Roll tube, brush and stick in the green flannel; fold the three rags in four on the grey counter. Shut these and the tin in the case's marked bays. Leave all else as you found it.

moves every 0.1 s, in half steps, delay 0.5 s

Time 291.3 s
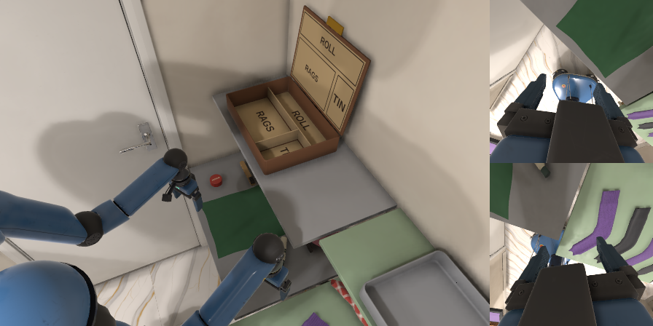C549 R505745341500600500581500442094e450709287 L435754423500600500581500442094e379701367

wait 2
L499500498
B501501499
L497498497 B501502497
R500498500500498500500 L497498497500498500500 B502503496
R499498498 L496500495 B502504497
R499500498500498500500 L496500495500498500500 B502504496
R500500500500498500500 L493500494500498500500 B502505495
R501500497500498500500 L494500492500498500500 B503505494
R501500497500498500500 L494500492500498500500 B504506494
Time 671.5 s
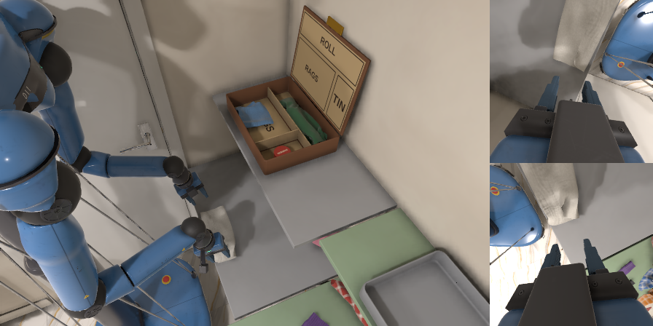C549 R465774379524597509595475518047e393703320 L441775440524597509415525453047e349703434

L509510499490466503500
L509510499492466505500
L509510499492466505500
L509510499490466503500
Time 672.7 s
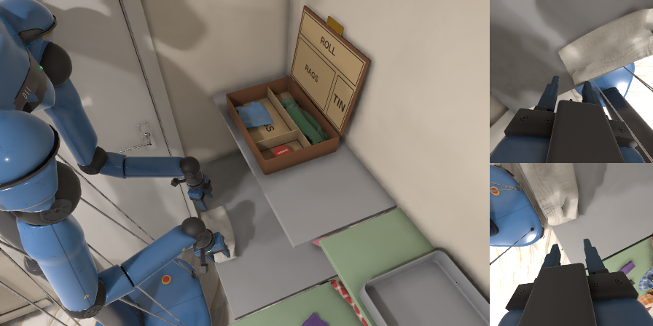C549 R465774379524597509595475518047e393703320 L447781440511599503473506404047e362705434

L511522498494464504500
L508526497494466504500
L503528497496468505500
L503530499497474503500
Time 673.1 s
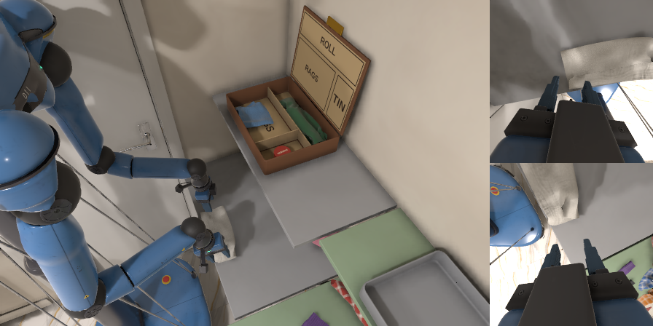C549 R465774379524597509595475518047e393703320 L450785439506600501499501400047e368705434

L500534500497484503500
L500530500
L500524500500498500500
L500514500
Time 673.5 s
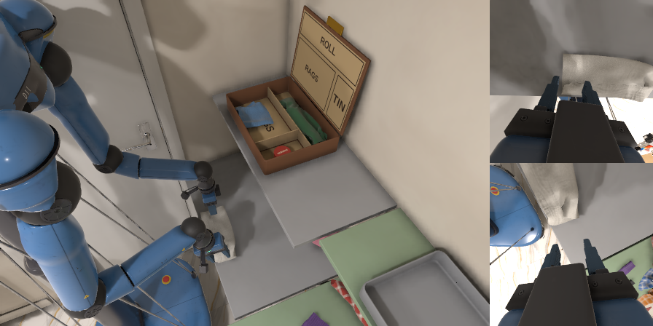C549 R465774379524597509595475518047e393703320 L452791439503600498526498404047e375705435

hold
hold
hold
hold
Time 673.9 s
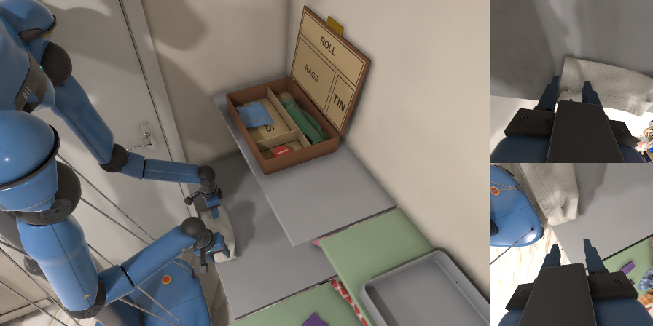C549 R465774379524597509595475518047e393703320 L452797439501600497536497407047e379704435

L500502500
L500502500500500500494
L501500498
L502500494500500500488
L503500493
L503498493500500500490
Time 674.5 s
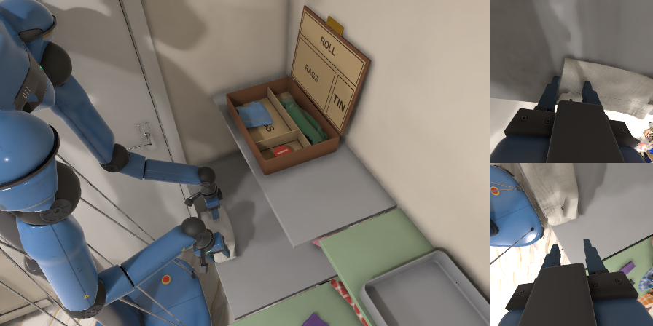C549 R465774379524597509595475518047e393703320 L452799439501600497536497407047e380704435

L500500494
L500502494500500500494
L503504493
L503502493500500500493
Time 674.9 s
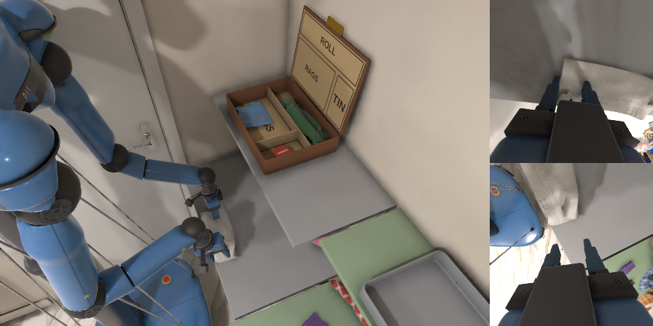C549 R465774379524597509595475518047e393703320 L453799438501600497536497407037e380704435

L502502494
L502502494500500500493
L504502491500500500493
L502504488500500500495
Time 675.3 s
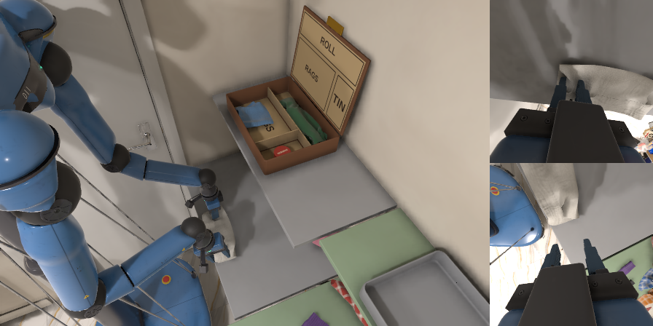C549 R465774379524597509595475518047e393703320 L453799437501600497536497407021e381704435

hold
hold
hold
L499502502500500500510
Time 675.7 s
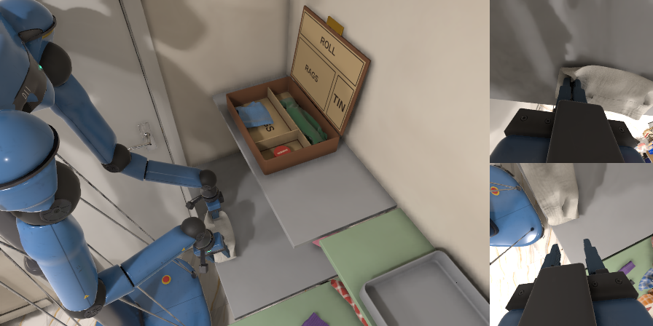C549 R465774378524597509595475518047e393702320 L454799435501600497536497407005e382704435

L498502506
L496502509500500500519
L496504511
L496502511500500500513
L493502512
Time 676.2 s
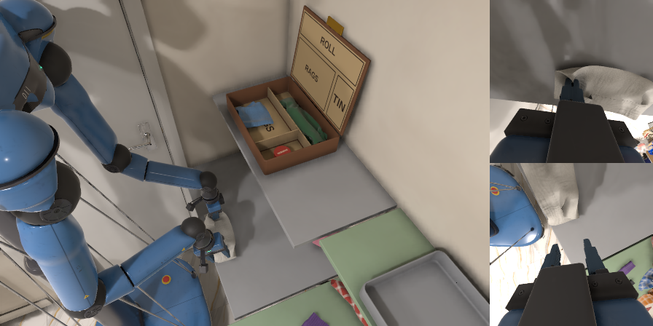C549 R465774379524597509595475518047e393703320 L454799434502600497536497407002e382704435

R500500500 L495504513500500500510
L496504511
L494504510500500500510
L494502510
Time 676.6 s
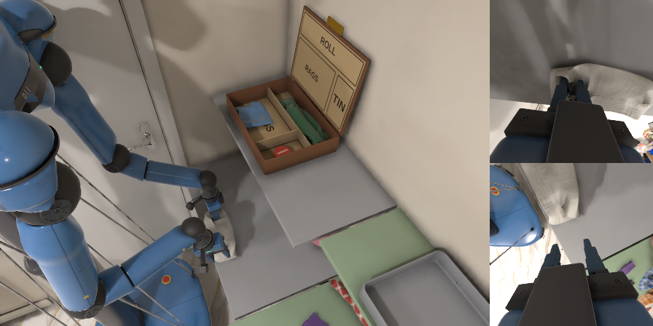C549 R465774378524597509595475518047e393703320 L454799435502600497536497407021e382704435

L495504509
hold
hold
hold
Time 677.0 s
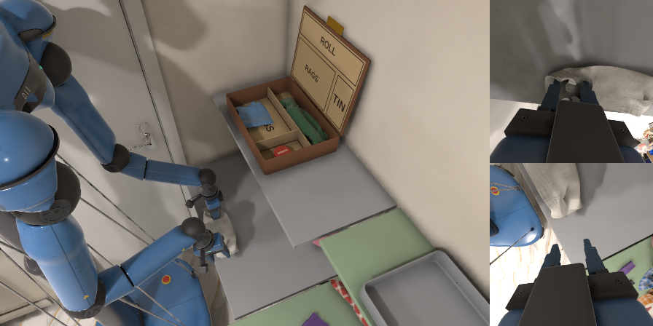C549 R465774378524597509595475518047e393702320 L453799438502600498536497407040e381704435

L499488502
L499476504497500501500
L499462504
L498450506497502501500
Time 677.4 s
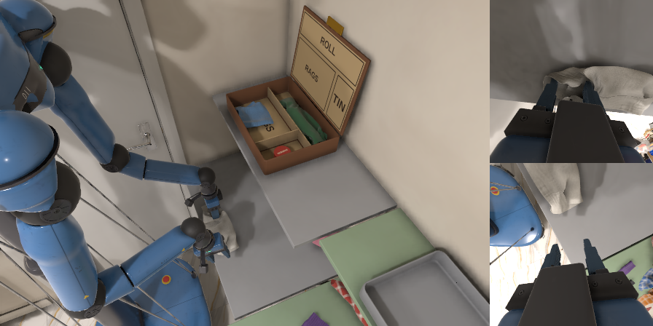C549 R465774378524597509595475518047e393702320 L452799439502600498536497407050e380704435

L498446512
L496450520
L495458524
L495464524
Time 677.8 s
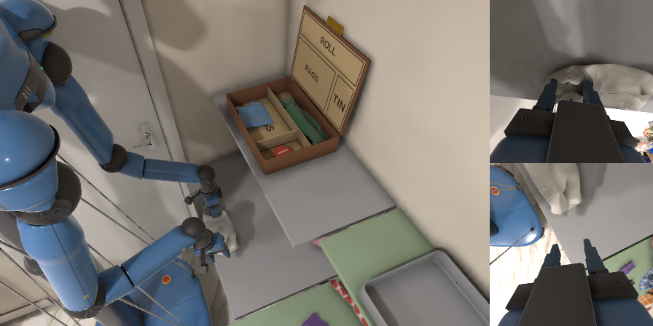C549 R465775378524597509595475518047e393703320 L452796440501600497536497407050e379704435

L496472520
L496482516
L498492510
hold
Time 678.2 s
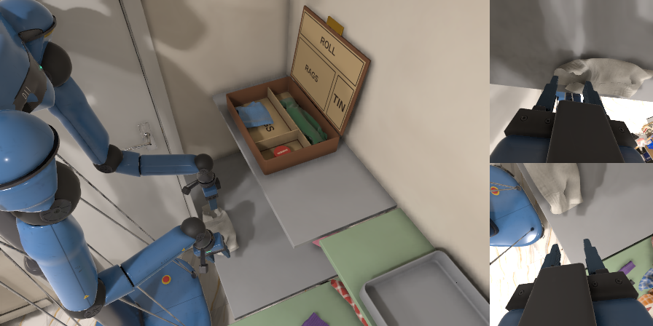C549 R465774378524597509595475518047e393703320 L451784443501600496536496407050e375705435

hold
hold
R501500503501508503500
R500502504502516505500
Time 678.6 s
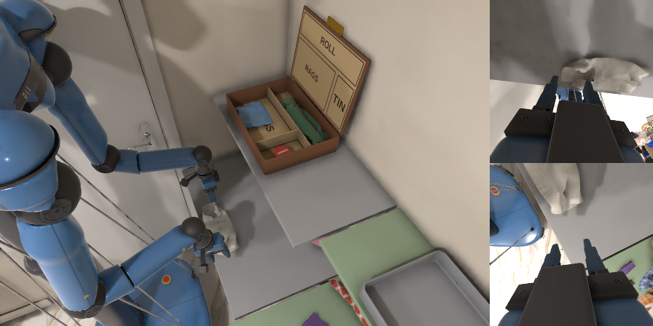C549 R465774378524597509595475518047e393703320 L450779447501600496536496407050e373705435

R502506507504524506500
R501508509505530508500
R503508510505532510500
R502506511505534508500
R502508511505534508500
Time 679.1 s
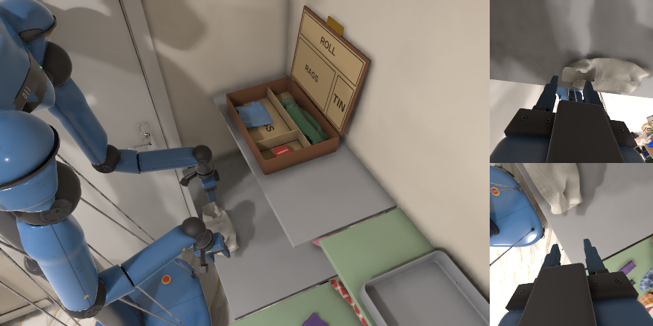C549 R465774379523597509596475515047e393703320 L451779447501600496536496407050e373705435

R502508511505532510500
R501508513505532510500
R503508514505532508500
R503510514505532508500
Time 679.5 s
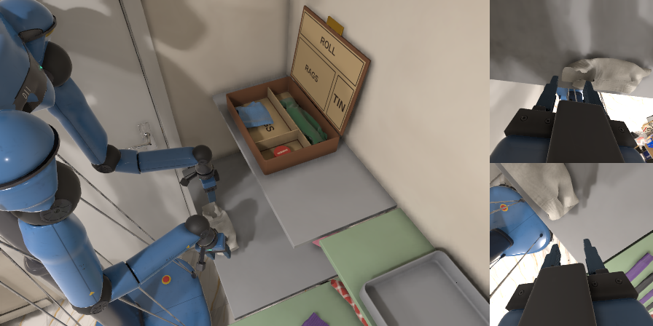C549 R466776381519598508598481494047e396703323 L451779447501600496536496407050e373705435

R501510513505534510500
R501510515503534510500
R502510516502534507500
R502510516502534507500
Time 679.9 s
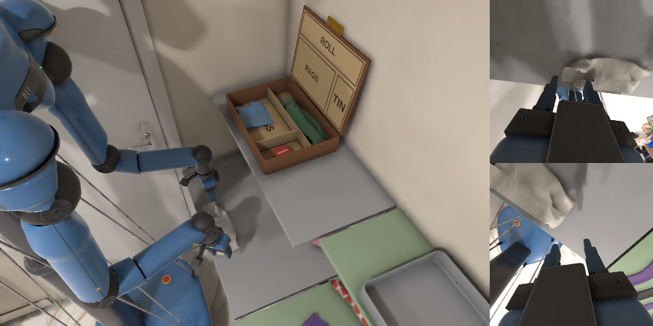C549 R466778383514599507594489469047e400704326 L451779447501600496536496407050e373705435

R502510516499532508503
R504510519499532508500
R502512518501534509500
R502514518501534509500
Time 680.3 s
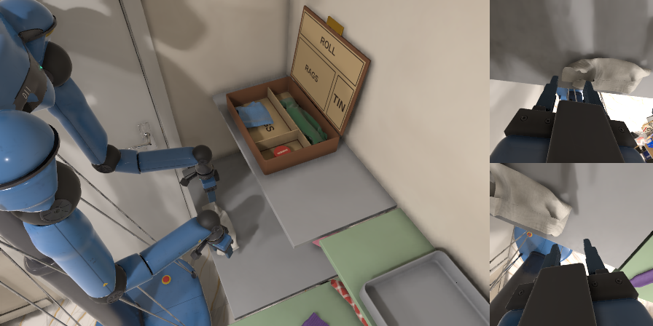C549 R466780386509599507584496445047e403705330 L451779447501600496536496407050e373705435

R502514518500532506500
R504510519500530506500
R502510516500526506500
R501506513500520504500
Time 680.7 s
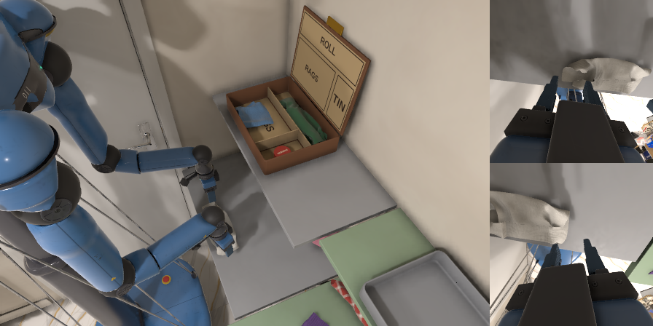C549 R467783390505600505567500426047e408705334 L451779447501600496536496407050e373705435

R499504508501512503500
R500502504502506501500
hold
R500500500500500500500
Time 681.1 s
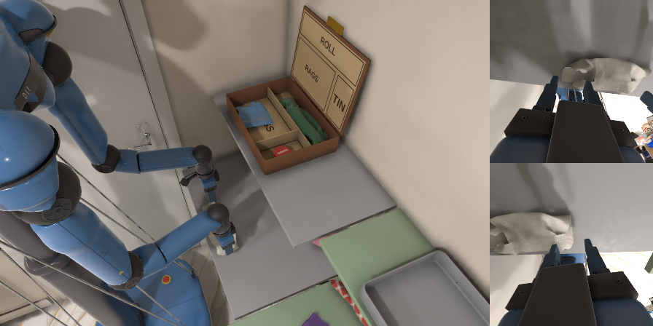C549 R468786394500600504546504411050e412705338 L451779447501600496536496407050e373705435

hold
hold
R500508504
R503518510500500500503
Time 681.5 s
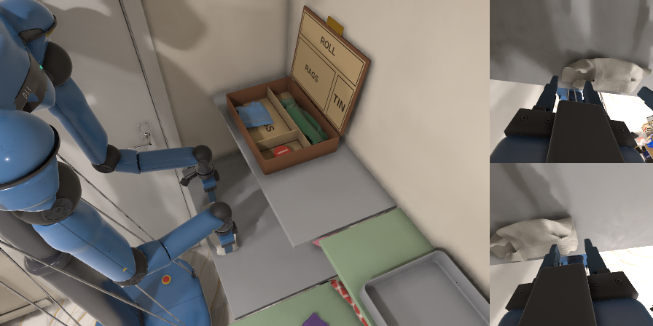C549 R468787396498600505536505407050e414704340 L451779447501600496536496407050e373705435

R503528514
R502536516
R502536511
R500530506
R499522504
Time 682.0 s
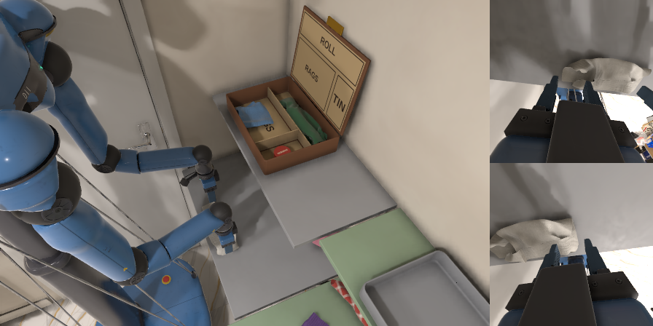C549 R468788397498600505536505407050e415704340 L451779447501600496536496407050e373705435

R499516502
R500508500
hold
R500500500499500502500
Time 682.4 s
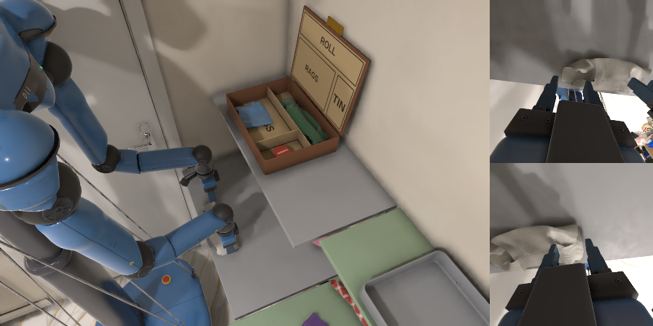C549 R468795400498600505536505407053e418704345 L451779447501600496536496407050e373705435

hold
hold
hold
R498502499
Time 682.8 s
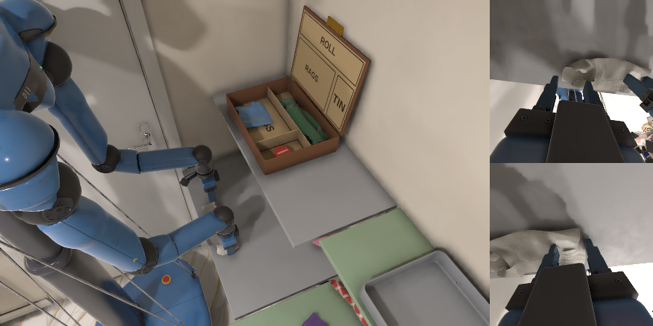C549 R468799400498600505536505407053e420703346 L451779447501600496536496407050e373705435

R498506499
R500508500
R500510500
hold
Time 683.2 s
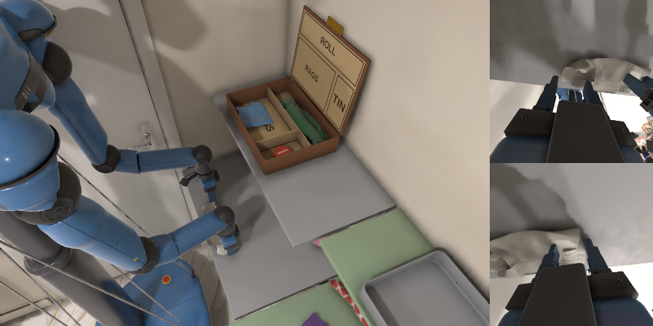C549 R468799400498600505536505407053e420703347 L451779447501600496536496407050e373705435

R500508500
hold
R500508500502500501500
hold
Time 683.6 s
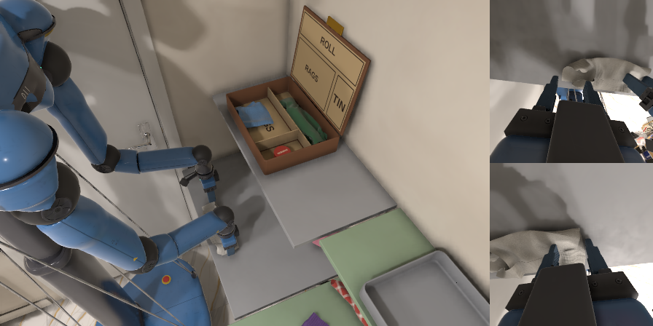C549 R468799400498600504536505407053e421703347 L450779447501600496536496407050e373705435

hold
R499506502502500501494
R499506504
R497506507504500501487
R496504509
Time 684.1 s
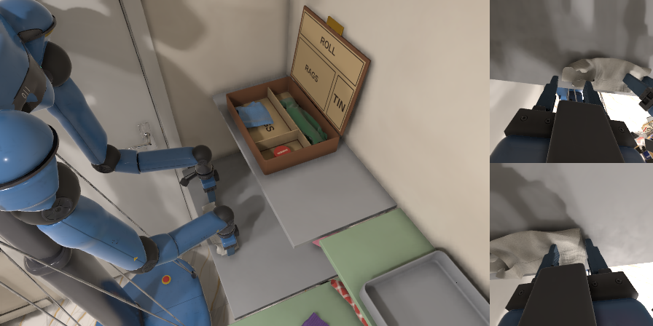C549 R468799400498600504536504407053e421703347 L450779447501600496536496407050e373705435

R496504509502500501492
R496504511
R496504509502500501494
R496504509
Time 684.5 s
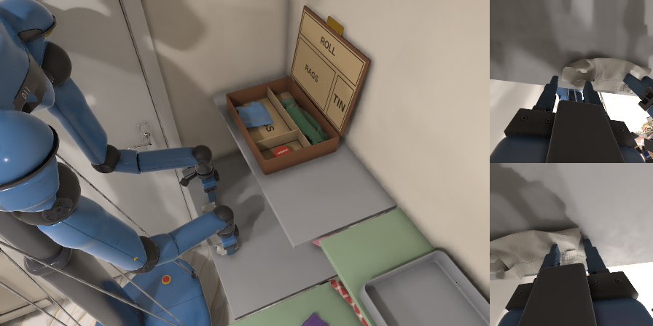C549 R468799400499600504536504407042e421703347 L451779447501600496536496407050e373705435

R496504505500500500493
R497504507
R498506506500500500494
R495506507
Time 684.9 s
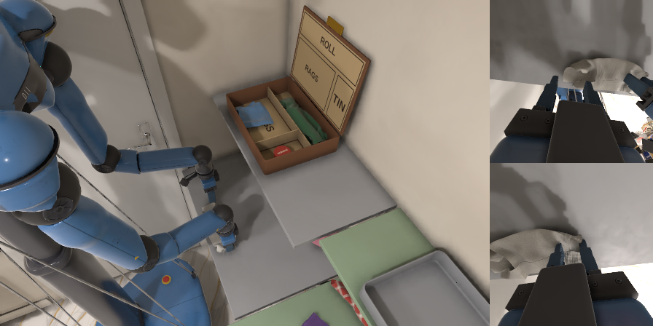C549 R468799402498600505536505407027e421703348 L450779447501600496536496407050e373705435

R495506507500500500492
R496506511500500500492
R496506511500500500494
R496506505500500500494
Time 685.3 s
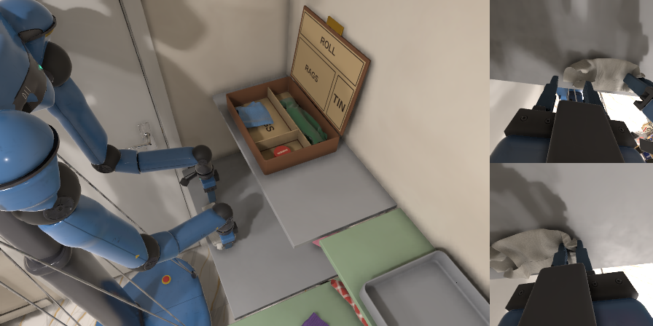C549 R467799404498600505536505407016e421703349 L450779447501600496536496407050e373705435

R497506501500500500495
R498506499500500500495
R498506499500500500495
hold
